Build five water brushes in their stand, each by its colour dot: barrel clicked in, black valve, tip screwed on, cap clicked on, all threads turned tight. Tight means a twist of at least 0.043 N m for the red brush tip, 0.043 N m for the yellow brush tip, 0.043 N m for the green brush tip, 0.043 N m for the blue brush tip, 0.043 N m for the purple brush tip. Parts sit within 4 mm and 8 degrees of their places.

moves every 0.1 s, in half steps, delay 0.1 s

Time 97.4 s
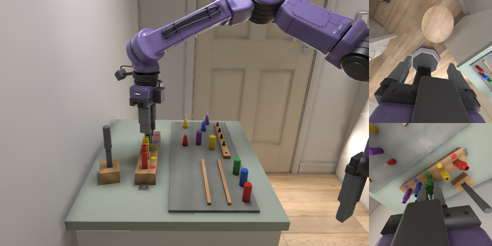C524 R478583422500600500455500411018e552500449 L565567314500600500442500582094e639475301

R500504500500644500500
R500504500500646500500
R499504502500646500500e499476460
R499504502501646498500
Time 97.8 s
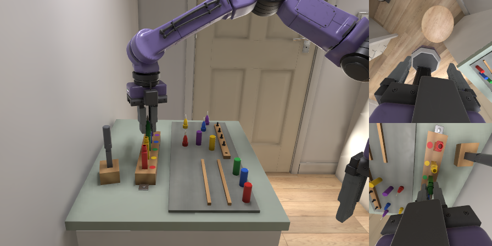C524 R478583422500600500408500461018e552494442 L565567314500600500442500582094e639475301

R499504502501646498500
R500504500501646498500
R500504500500646500500
R500502500500644500500
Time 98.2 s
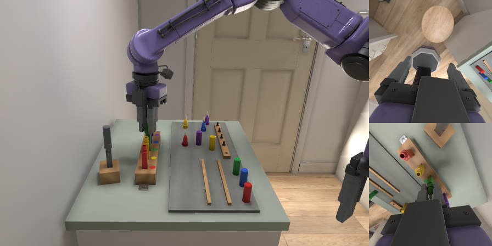C524 R478583422500600500413500550018e552491435 L565567314500600500442500582094e639475301

R500502500500644500500
R500502500501644498500
R500502500501646498500
R500502500501646498500
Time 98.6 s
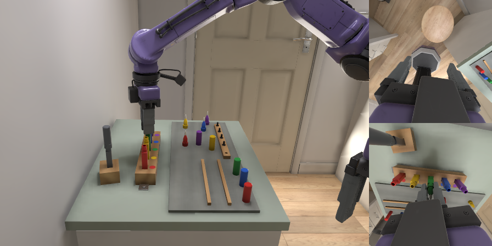C524 R478583422500600500476500597018e552489427 L565567314500600500442500582094e639475301

R500502500500646500500
R500502500500644500500
R500502500500644500500
R500502500501644498500
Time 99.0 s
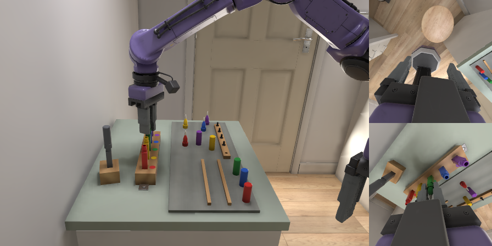C524 R478583422500600500554500584018e552489419 L565567314500600500442500582094e639475301

R500502500501646498500
R500502500501646498500
R500502500502646501500
R500502500502644501500
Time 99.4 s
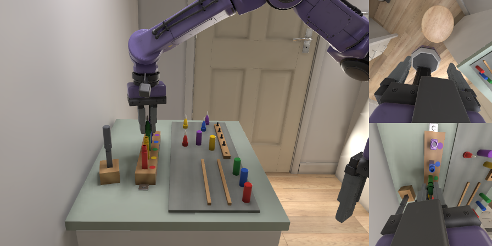C524 R478583422501600500598500518018e552490412 L565567314500600500442500582094e639475301

R500502500502644501500
R500502500500644500500
R500502500500646500500
R500502500500638500500
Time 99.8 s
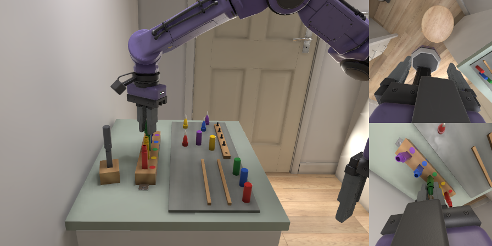C524 R478583422500600500581500441018e552492406 L565567314500600500442500582094e639475301

R500502500500600500500
R500502500500556500500
hold
hold
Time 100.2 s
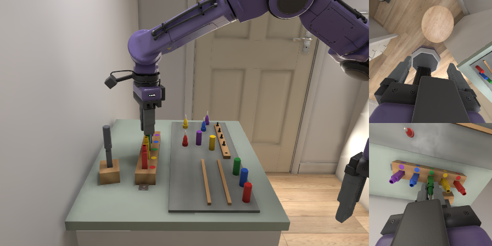C524 R478583422500600500539500408018e552494403 L565567314500600500442500582094e639475301

hold
hold
R500500500500522500500
R500500500500542500500
R500500500500542500500
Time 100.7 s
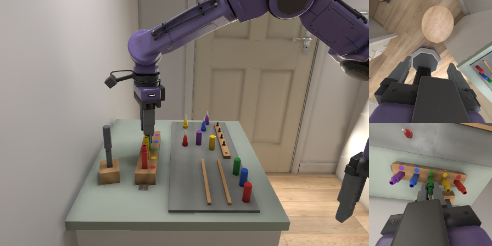C524 R478583422500600500537500407018e552494403 L565567314500600500442500582094e639475301

hold
hold
hold
hold
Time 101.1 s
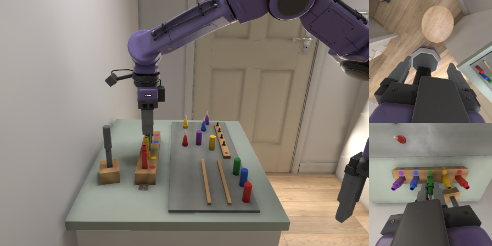C524 R478583422500600500520500402018e552494402 L565567314500600500442500582094e639475301

R500500500500500500508
hold
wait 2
R502486501
R502458501
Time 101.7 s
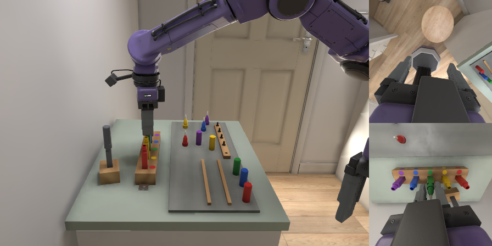C524 R478583422500600500520500402026e552494402 L565567314500600500442500582094e639475301

R507426497500498500500
R519400494501492498500e536450494
R547406487500484500500e553438481
R581436477500476500500
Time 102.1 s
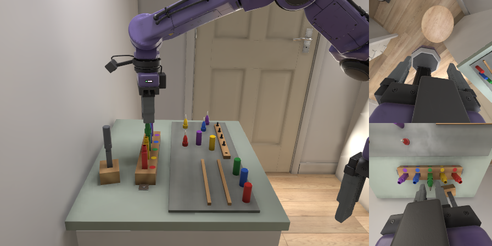C524 R479572422500600500522500402026e555489402 L565567314500600500442500582094e639475301

R612478467500470500500
R627510463501466498500
R631532461501466498500
R630544463500466497500
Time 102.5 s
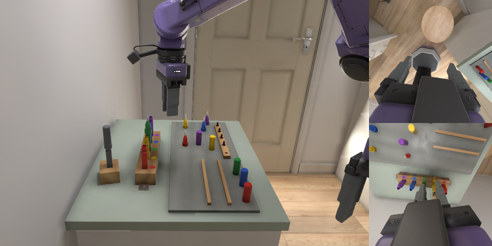C524 R496568417499600500537500407026e567478396 L565567314500600500442500582094e639475301

R627554463500466497500
R627558463500466497500
R624560464501466498500
R622562464500466500500
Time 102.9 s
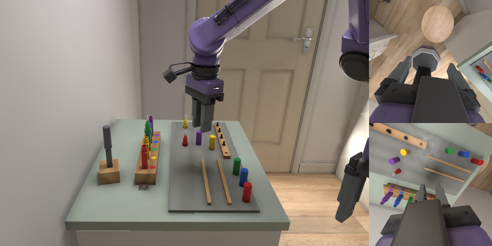C524 R516576411500600500554500416026e580472390 L565567314500600500442500582094e639475301

R612560467500466500500
R599556472498466499500
R572542483500472497500
R541526490
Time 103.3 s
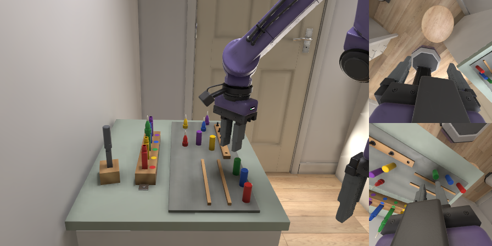C524 R532585406499600500567500426026e588469388 L565567314500600500442500582094e639475301

Re502502494
R504502498500498500500
hold
hold
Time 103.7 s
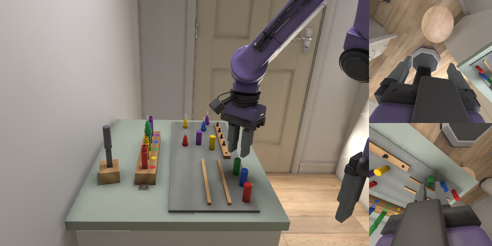C524 R538588405500600500573500431026e589469388 L565567314500600500442500582094e639475301

R500520500
R500540500
R500548500
R498542499
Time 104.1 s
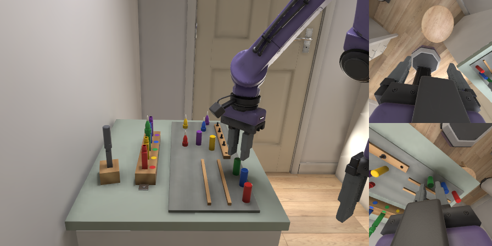C524 R538592404500600500573500431026e587470388 L565567314500600500442500582094e639475301

R500530500
R501522498
R503514500
R500508500
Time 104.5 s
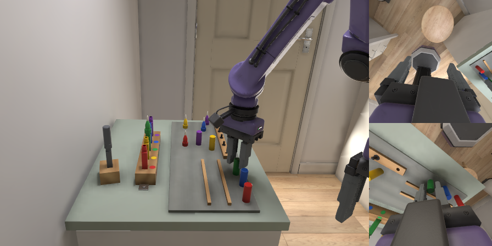C524 R538597404500600500573500431026e582472389 L565567314500600500442500582094e639475301

hold
R500500500500500500474
hold
hold
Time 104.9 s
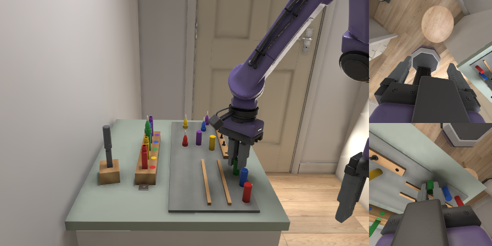C524 R537597404500600500573500431017e581472389 L565567314500600500442500582094e639475301

hold
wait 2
R488474503500496500500
R473448507500490500500
R441424517500480500500
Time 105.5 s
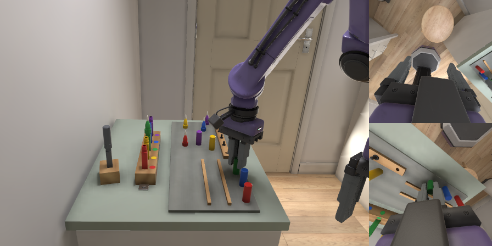C524 R537597404500600500573500432017e581472389 L565567314500600500442500582094e639475301

R415416525500472500500
R392416533500468500500
R383418536500466500500
R379422538500466500500
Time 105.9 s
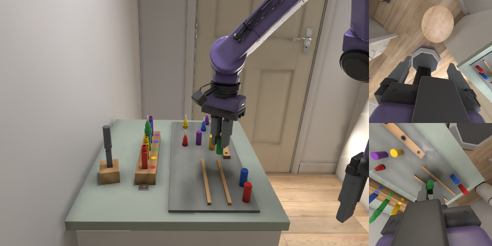C524 R523582408500600500583499444017e583470391 L565567314500600500442500582094e639475301

R377422537502466501500
R376426539502468501500
R373430539502468501500
R370438540499466502500
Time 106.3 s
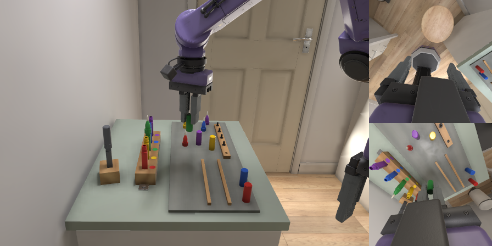C524 R504570415501600500592499460017e575471398 L565567314500600500442500582094e639475301

R370448540499466502500
R384472535499466502500
R406496528500468503500
R441508517500478503500
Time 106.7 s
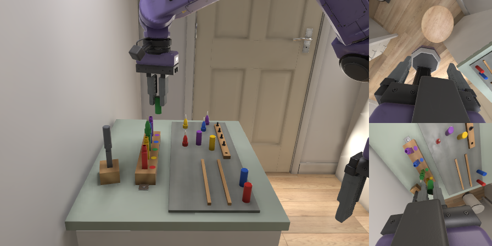C524 R484562421501600500598499478017e563478408 L565567314500600500442500582094e639475301

R470508508
hold
R501500498500498500500
hold
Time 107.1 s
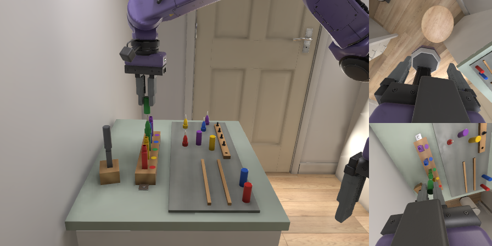C524 R478564423500600500599500486017e557483411 L565567314500600500442500582094e639475301

hold
hold
R498512499
R500524497
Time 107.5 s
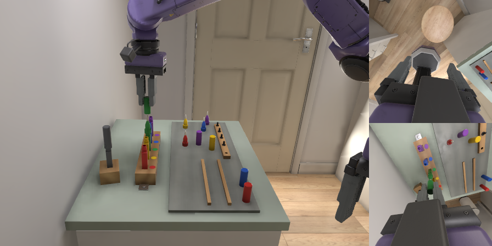C524 R478564423500600500599500486017e557483411 L565567314500600500442500582094e639475301

R500538497
R498548499
R500550500
R500548500
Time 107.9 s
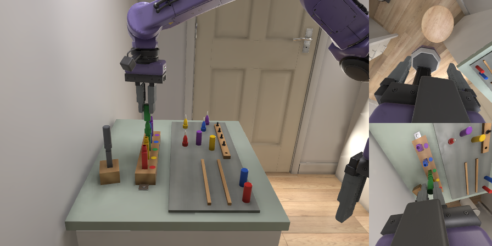C524 R478570422500600500599500486017e556485411 L565567314500600500442500582094e639475301

R502548501
R500546500
R500534500
hold
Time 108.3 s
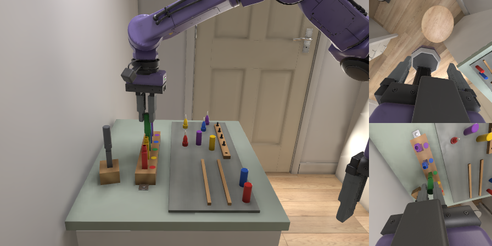C524 R478575422500600500599500487017e554488410 L566567314500600500442500582094e639475301

hold
hold
hold
R499530502
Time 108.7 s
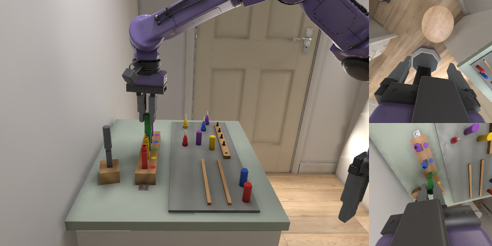C524 R478575422499600500599501487017e554488410 L566567314500600500442500582094e639475301

R499522502
R499504502
R499496502
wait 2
R500496500
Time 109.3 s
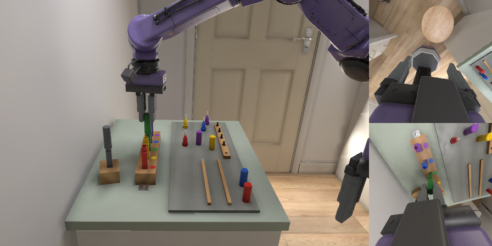C524 R478575422501600500599499487017e554487410 L565568314500600500442500582094e639475301

hold
hold
R500496500500500500510
R500496500500500500509
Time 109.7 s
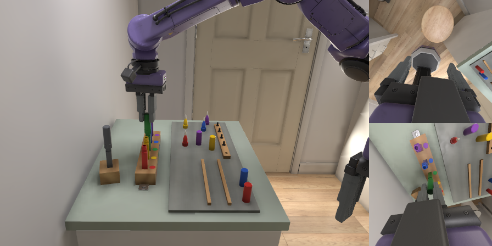C524 R478575422501600500599499486017e554487410 L565567314500600500442500582094e639475301

hold
hold
R500496500
R500472500
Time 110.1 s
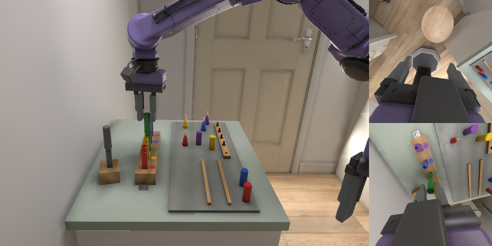C524 R478574422501600500599499486026e554487410 L565567314500600500442500582094e639475301

R509448501499498502500
R542450513499488502500e541448495
R583470528500476500490e560430496
R615498538500468500500e572424500
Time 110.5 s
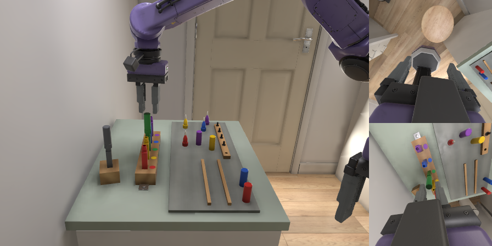C524 R481568423500600499599500489024e557484411 L565567314500600500442500582094e639475301

R629516543501464498500e573428511
R632528546501464498500e572438517
R632536546501464498500
R629542546501464498500
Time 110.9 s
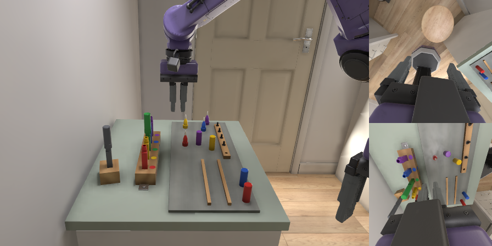C524 R501570430500600500600500509016e568472411 L565567314500600500442500582094e639475301

R629548543501462498500
R624554543501462498500
R615562538500462500500
R595568532500464500500
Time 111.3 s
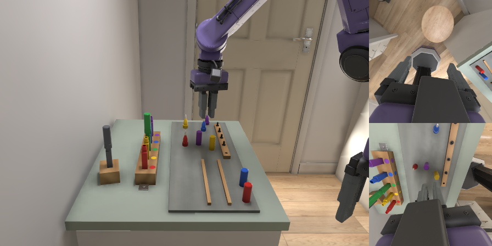C524 R521578437500600500596500529016e578465416 L565567314500600500442500582094e639475301

R570566523500466500500
R541548512501476498500
R518526506501486498500
hold
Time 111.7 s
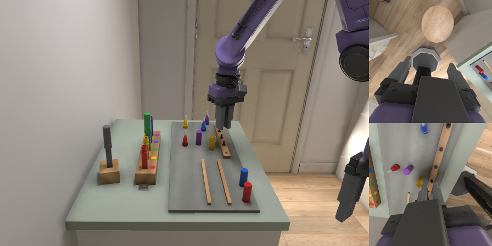C524 R532588441500600500589500546016e579464423 L565567314500600500442500582094e639475301

hold
hold
hold
R497524500
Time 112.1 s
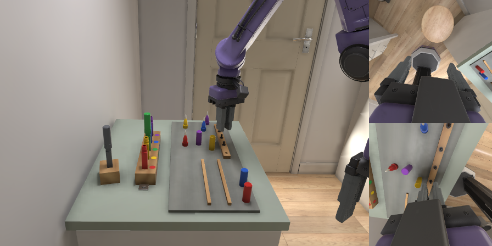C524 R533588441500600500588500547016e578465424 L565567314500600500442500582094e639475301

R497546500
R498558499
R500554500
R500540500
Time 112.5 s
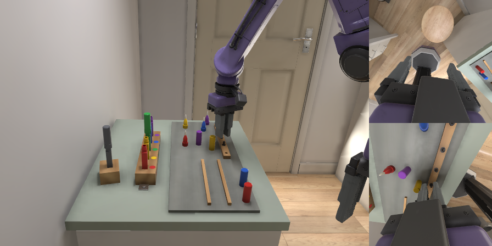C524 R532595441500600500588500547016e574468425 L565567314500600500442500582094e639475301

R503528500
R500516500
hold
hold
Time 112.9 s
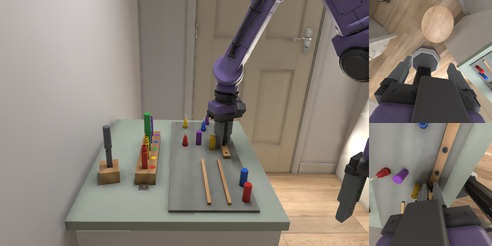C524 R532600441500600500588500547016e569471426 L565567314500600500442500582094e639475301

R500500500500500500484
hold
hold
hold
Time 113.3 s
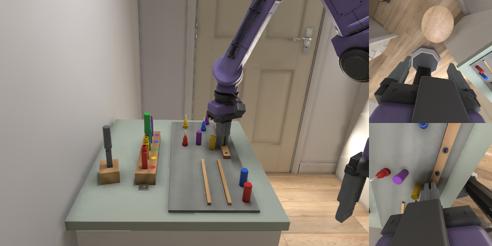C524 R532600441500600500588500547005e569471426 L565567314500600500442500582094e639475301

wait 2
R498472499500496500500
R491442499500492500500
R468410497500482500500
R441398492499474502500
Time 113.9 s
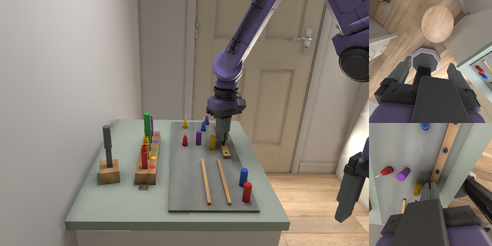C524 R532595441500600500587500549005e571469426 L565567314500600500442500582094e639475301

R413404491500468500500
R391416488500466500500
R375432489500466500500
R367446486500466500500
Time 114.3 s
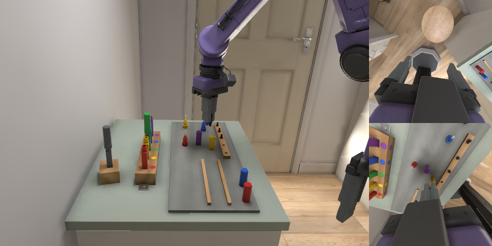C524 R520581440500600500579500561005e576466424 L565567314500600500442500582094e639475301

R363458485500466500500
R361468484500466500500
R358480484499466502500
R363494485499466502500
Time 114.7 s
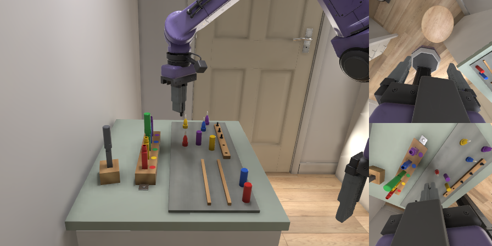C524 R496573437501600500564499577005e567472425 L565567314500600500442500582094e639475301

R383518488499464502500
R411534490499466502500
R447534494500476503500
R474520499
